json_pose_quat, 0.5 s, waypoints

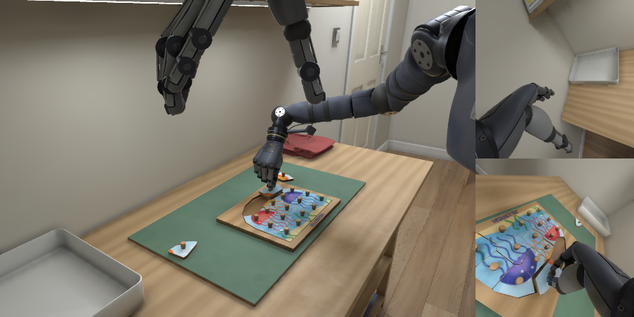R 334 -544 52, 0 -1 -100, 59 81 -1, 2, tips 15 34 124, 16 57 126, 6 44 66, -10 41 59, -22 41 54. L 507 138 483, 0 0 -100, -100 0 0, 96, tips 15 12 123, 21 -106 124, 4 -106 125, -13 -107 122, -28 -104 102. Base. Camera 549 435 543, -10 -92 -37, -99 12 -1
{"right": {"position": [0.334, -0.544, 0.052], "rotation": [0.001, -0.312, -0.950, 0.003], "gripper": 0.002, "thumb": [0.015, 0.034, 0.124], "index": [0.016, 0.057, 0.126], "middle": [0.006, 0.044, 0.066], "ring": [-0.010, 0.041, 0.059], "little": [-0.022, 0.041, 0.054]}, "left": {"position": [0.507, 0.138, 0.483], "rotation": [0.000, 0.707, -0.707, 0.000], "gripper": 0.096, "thumb": [0.015, 0.012, 0.123], "index": [0.021, -0.106, 0.124], "middle": [0.004, -0.106, 0.125], "ring": [-0.013, -0.107, 0.122], "little": [-0.028, -0.104, 0.102]}, "base": [0.000, 0.000, 0.000]}

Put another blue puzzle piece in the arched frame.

{"right": {"position": [0.333, -0.541, 0.049], "rotation": [0.001, -0.330, -0.944, 0.003], "gripper": 0.000, "thumb": [0.017, 0.041, 0.123], "index": [0.017, 0.051, 0.124], "little": [-0.021, 0.041, 0.054]}}
